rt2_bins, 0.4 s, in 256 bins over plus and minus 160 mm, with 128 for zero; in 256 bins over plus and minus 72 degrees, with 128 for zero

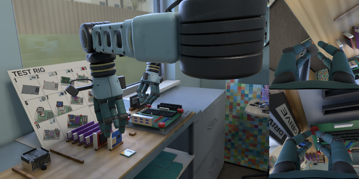R 508 -37 70, 6 35 -94, -99 12 -2, 9, tips 19 -14 131, 19 12 130, -19 14 131, -19 -14 131. L 339 400 134, -5 -5 -100, 85 -53 -1, 18, tips 18 17 131, 19 -17 131, -19 -17 131, -19 17 131. Base. Camera -5 783 342, 56 -80 -22, -82 -56 -5

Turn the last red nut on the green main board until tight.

0 134 122 127 128 128 43 203 128 128 128 128 130 129 128 128 128 128 128 128 128 128 128 128 128 128 215 128 128 128 128 128 128 128 128 128 128 128 128 128 128 128
